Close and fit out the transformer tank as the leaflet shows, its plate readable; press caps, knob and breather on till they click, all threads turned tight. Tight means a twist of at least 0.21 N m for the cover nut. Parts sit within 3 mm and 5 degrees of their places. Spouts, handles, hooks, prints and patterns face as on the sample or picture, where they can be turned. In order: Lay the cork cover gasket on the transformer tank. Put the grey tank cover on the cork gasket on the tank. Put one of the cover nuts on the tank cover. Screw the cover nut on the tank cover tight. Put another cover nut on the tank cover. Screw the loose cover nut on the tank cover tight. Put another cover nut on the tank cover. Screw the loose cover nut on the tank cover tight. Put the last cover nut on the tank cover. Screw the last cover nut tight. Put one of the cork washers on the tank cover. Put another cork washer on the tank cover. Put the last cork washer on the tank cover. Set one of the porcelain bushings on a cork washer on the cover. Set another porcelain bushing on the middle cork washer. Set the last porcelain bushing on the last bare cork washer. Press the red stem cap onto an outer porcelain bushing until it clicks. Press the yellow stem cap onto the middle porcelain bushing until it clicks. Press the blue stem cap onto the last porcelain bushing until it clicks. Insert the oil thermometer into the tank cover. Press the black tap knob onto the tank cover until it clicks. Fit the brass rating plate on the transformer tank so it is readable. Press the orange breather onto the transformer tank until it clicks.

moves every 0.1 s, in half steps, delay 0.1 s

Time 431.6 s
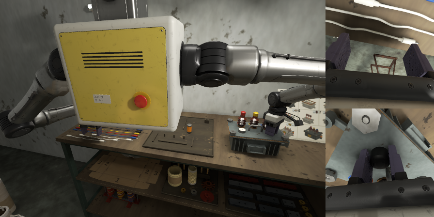C522 R631613433499600500419499442030e625524363 L382630474500600500598500478094e342572404

R499500501
hold
hold
R500500500
R500498500500500500510
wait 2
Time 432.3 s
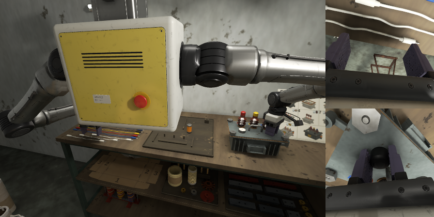C522 R631613433500600500419500442030e625524363 L382629474500600500598500478094e342572403

hold
hold
hold
R500498500
R500486500
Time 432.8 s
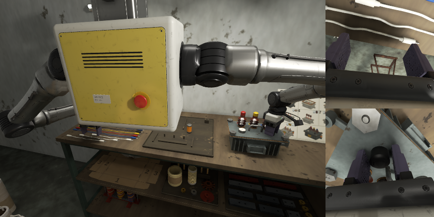C522 R631612433500600500419499442040e625524363 L382629474500600500598500478094e342572403

R500466500
R500440500
R497420503
R485408508
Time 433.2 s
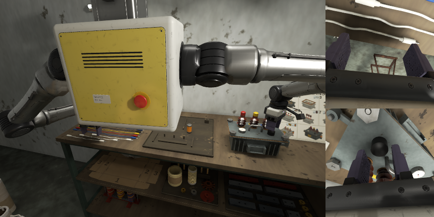C522 R631600433500600500419500442040e625520359 L382629474500600500598500478094e342572403

R471408514500500500540
R450422522500506500540
R431442531500512500540
R415466539500514500540
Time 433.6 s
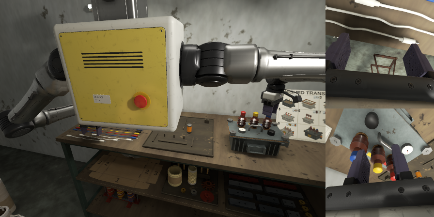C522 R621583438500600500416500446043e624518358 L382629474500600500598500478094e342572403

R408488541499516501539
R407504542499518501500
R407512542500518500500
R407520542500518500500e499530567
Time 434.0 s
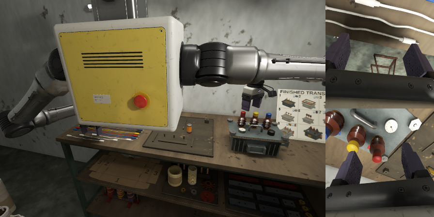C522 R601583447500600500410500457079e625524370 L382629474500600500598500478094e342572404

R407526542501518501500e493530575
R407528542501518501500
R408530541500518500500
R411530541500518500500
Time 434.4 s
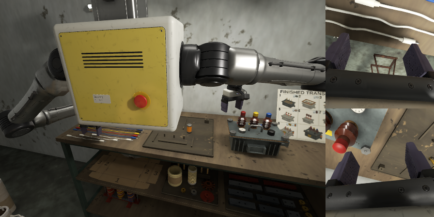C522 R578589457500600500404500471082e623531386 L382629474500600500598500478094e342572404

R411532541500518500500
R410532539500518500500
R410532539500516500500
R408530541500516500500e457538580
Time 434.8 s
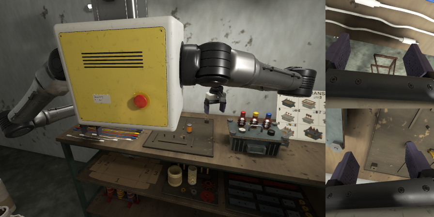C522 R561595464500600500402500482082e616541404 L382629474500600500598500478094e342572403

R410530542501518501500e450538579
R410530542501518501500e445538575
R410532539500518500500e441538571
R410530539500518500500
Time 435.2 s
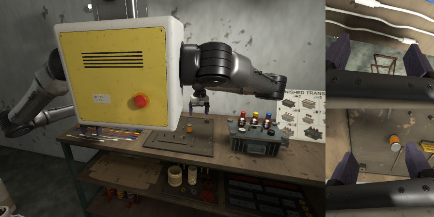C522 R539603474500600500400500498082e603549421 L382629474500600500598500478094e342571404

R410530539500518500500
R411530541500518500500
R410532542501516501500
R410532539501516501500
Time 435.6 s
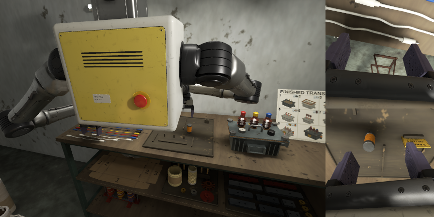C522 R522609482500600500400500510082e587558434 L382629474500600500598500478094e342571403

R411532538500518500500e419524547
R421538536500518500500
R433546531501514501500
R460546517501510501500
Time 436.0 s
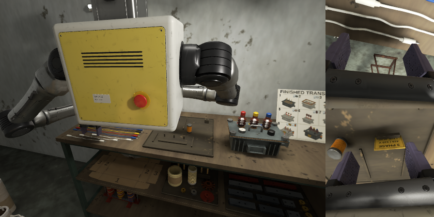C522 R504617490500600500402500522082e570563442 L382629474500600500598500478094e342571403

R485536505501506499500
R499520501501504499500
hold
hold
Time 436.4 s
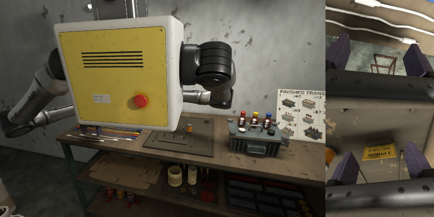C522 R502622491500600500403500525082e567566442 L382629474500600500598500478094e342571403

hold
R506510503499502501500
R510520504499504501500
R509528502
R503532503
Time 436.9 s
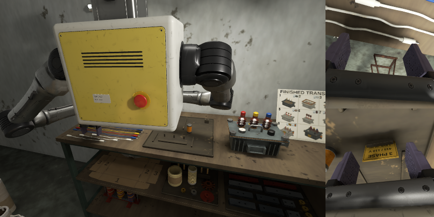C522 R503626491500600500404500527082e567567441 L382629474500600500598500478094e342571403

R501528501
R500520500
R500512500
R500504500
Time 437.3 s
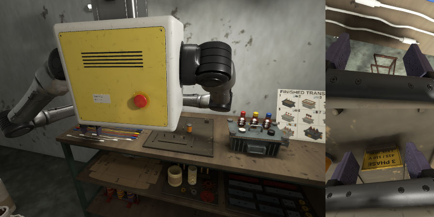C522 R504631491500600500404500527082e565569440 L382629474500600500598500478094e342571403

hold
R501498501500500500483
hold
R500500500
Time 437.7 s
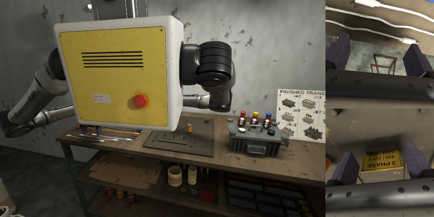C522 R504631491500600500404500527082e565569440 L382629474500600500598500478094e342571403

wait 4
R500500500500500500494
hold
hold
R500484500
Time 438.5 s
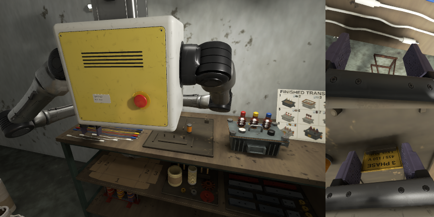C522 R504631491500600500404500527070e565569440 L382629474500600500598500478094e342571403

R501464499
R511440494e527474506
R522428485e543466501
R548434468e564470483
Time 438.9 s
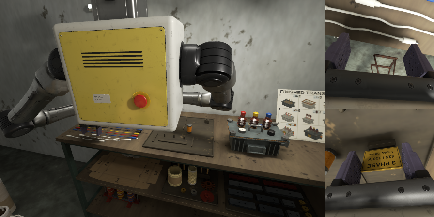C522 R505622490500600500404500527070e571564441 L382629474500600500598500478094e342571403

R573452453e582478461
R585468443e588480448
R588476440500498500500
R587480441
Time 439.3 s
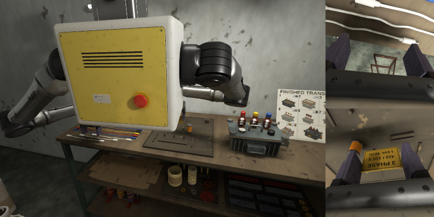C522 R520612480500600500404500527070e589560431 L382629474500600500598500478094e342572403

R587480441
R587478441
R588478442
R588478442499498499500
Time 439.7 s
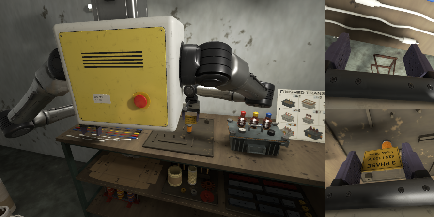C522 R539607467499600501403499526070e606554414 L382629474500600500598500478094e342572403

R587476441e562452418
R587476441
R587478441
R587478441
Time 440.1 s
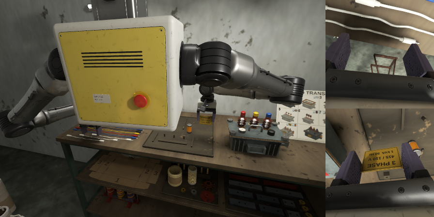C522 R561601453500600500403500525070e618543395 L382629474500600500598500478094e342571403

R587478441500498500500
R588478442
R588478442
R587478441
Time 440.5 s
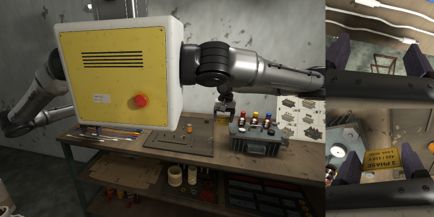C522 R578597442500600500403500524070e624531374 L382629474500600500598500478094e342571403

R587482441
R587490441500498500500
R588502442
R583526445
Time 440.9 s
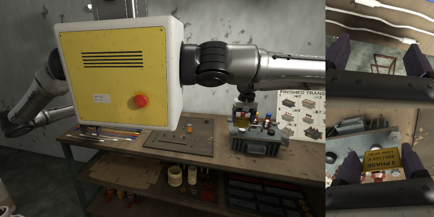C522 R599595427499600500403499523070e624518356 L382629474500600500598500478094e342571403

R572548452499500499500
R547568467
R523576483
R508566494
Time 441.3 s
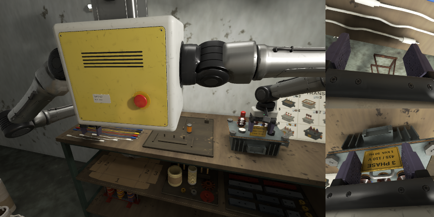C522 R610606420500600499403500523070e624517353 L382629474500600500598500478094e342571403

R501546499
R500522500
hold
hold
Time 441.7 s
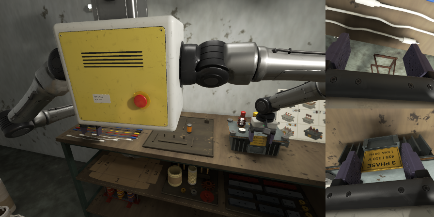C522 R610614420500600500403500523070e624520356 L382629474500600500598500478094e342571403

hold
R501502501
R501506501
R499510501499502501500
R499510501
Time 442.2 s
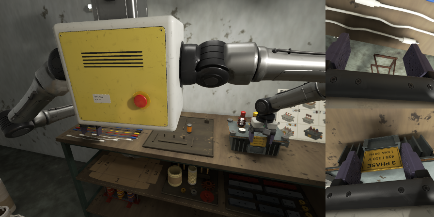C522 R610616420499600499403500524070e624520356 L382629474500600500598500478094e342571403

R500510500499502501500
R500512500
R500512500
R500510500
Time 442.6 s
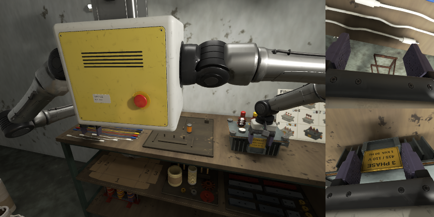C522 R610619420499600499403499525070e624522357 L382629474500600500598500478094e342571403

R500510500
R501510501
R501510501
R500510500
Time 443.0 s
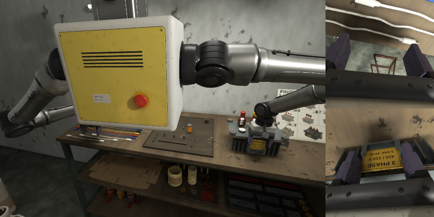C522 R610621420499600499403499525070e624523358 L382629474500600500598500478094e342571403

R500510500
R500510500
R500510500
R500510500
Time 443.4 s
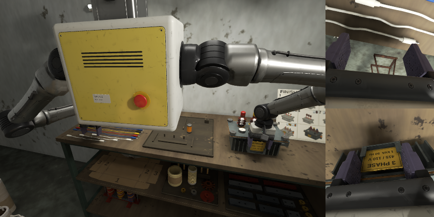C522 R610623420499600499403499525070e624525359 L382629474500600500598500478094e342571403

R500510500
R500508500
R500504500
hold
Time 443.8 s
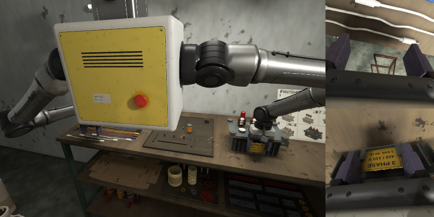C522 R610625420499600499403499525070e624526360 L382629474500600500598500478094e342571403

hold
R500500500500500500510
hold
hold
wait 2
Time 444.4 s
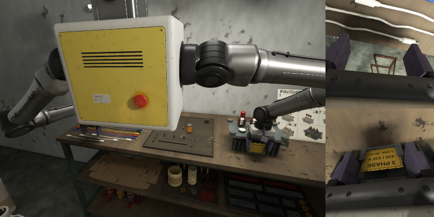C522 R610625420499600499403499525080e624526360 L382629474500600500598500478094e342571403

hold
R500492500
R500476500
R500454500
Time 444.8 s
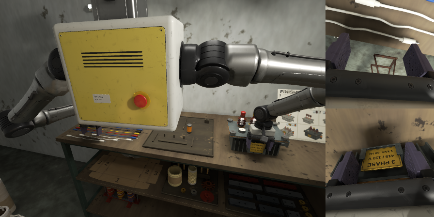C522 R610622420499600499403499525080e624524359 L382629474500600500598500478094e342571403

R499428501
R488414513500494500500
R467416530500486500500
R447434546500474500500
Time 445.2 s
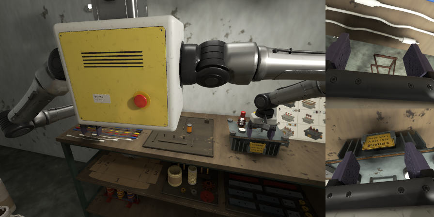C522 R607606423499600499402500520080e624518355 L382630474500600500598500478094e342571403

R430462561500462500500
R422488570501454501500
R420504573501452501500e501554582
R420512573500452500463
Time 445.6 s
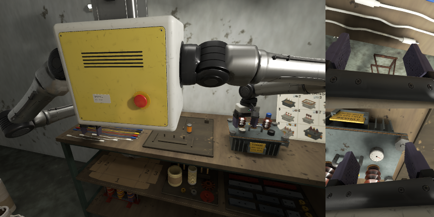C522 R589601439499600499401499484080e625527368 L382629474500600500598500478094e342572404

R420514573500452500500
R420518570501452501500
R421518571501452501500
R422518570500452500500
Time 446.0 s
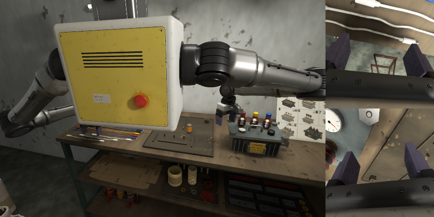C522 R572605454499600499414499449066e621539388 L382629474500600500598500478094e342572404

R421516571500452500500e463538596
R421516571503452500500e459532592
R422516570503452500500e452530591
R421518569500454500500e446528589
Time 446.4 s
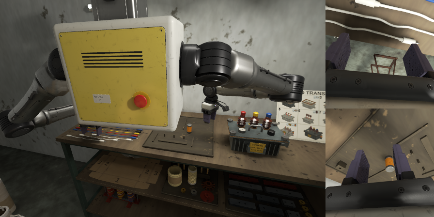C522 R557608468500600500434500425043e611547409 L382629474500600500598500478094e342572404

R421516571500454500500e441522587
R424522568500454500500
R430530561503454500500
R447538546503462500500
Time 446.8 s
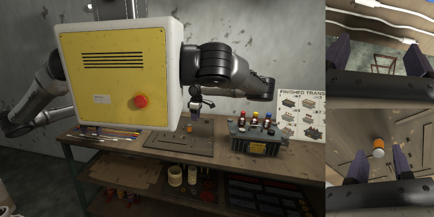C522 R540613483500600500464500407043e598552427 L382629474500600500598500478094e342572404

R473540524500474500500
R490532507500486500500
R500516500
hold
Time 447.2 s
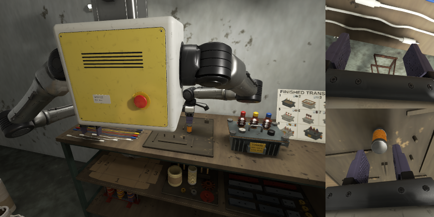C522 R536620486500600500477500403043e593555430 L382629474500600500598500478094e342572404

hold
hold
R500512500500502500500
R499526501500504500500
R499538501
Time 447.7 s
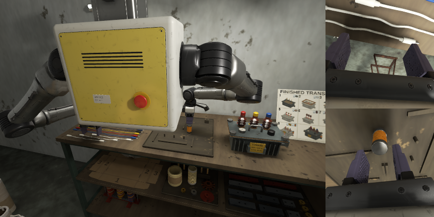C522 R536622486500600500475500403043e592557430 L382629474500600500598500478094e342572403

R499542501500502500500
R499536499
R500524500
R500512500
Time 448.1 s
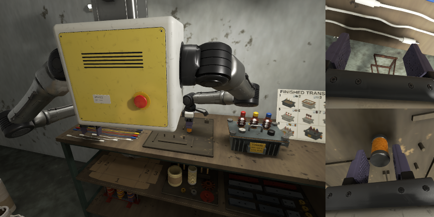C522 R536629486500600500474500403043e590560430 L382629474500600500598500478094e342572403

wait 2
R500500500500500500460
R500500500500500500460
R500500500500500500460
hold
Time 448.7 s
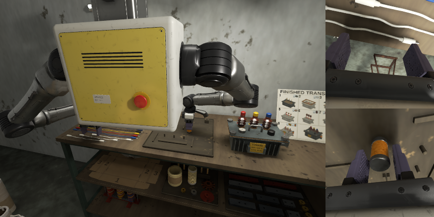C522 R536630486500600500474500403040e590560430 L382629474500600500598500478094e342572403

hold
R500500500500500500464
hold
hold
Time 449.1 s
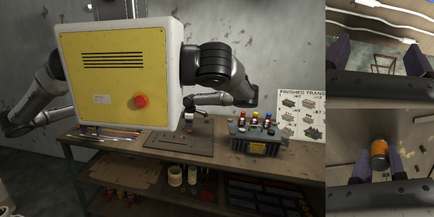C522 R536631486500600500474500403030e590560430 L382629474500600500598500478094e342572403

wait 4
R500482500
R501462501
R504436501
R507416498e524458503
